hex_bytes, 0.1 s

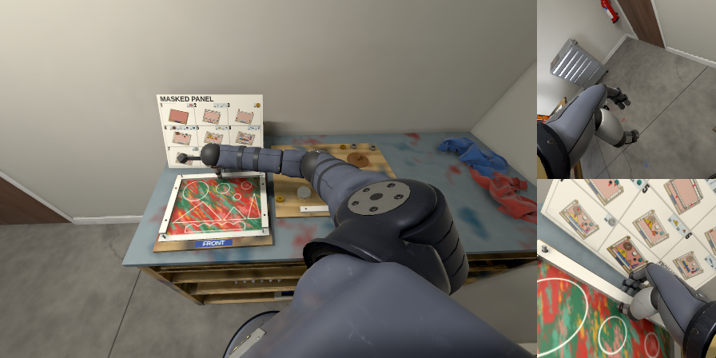R -194 592 543, -2 100 0, -6 0 100, 18, tips 15 28 124, 23 60 125, 6 61 125, -10 43 56, -22 42 51. L -633 314 -26, 7 100 -2, 97 -8 -21, 52, tips 15 -13 124, 24 -80 125, 6 -80 125, -10 -40 66, -21 -40 59. Base. Head -46 49. Camera 1498, 0 75 66, 100 0 0

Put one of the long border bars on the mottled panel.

800800800800800800F588007C680D80181F806800820806800800800800800800800800800800800800769800800800800800800800800800800800800800800800800800800800800
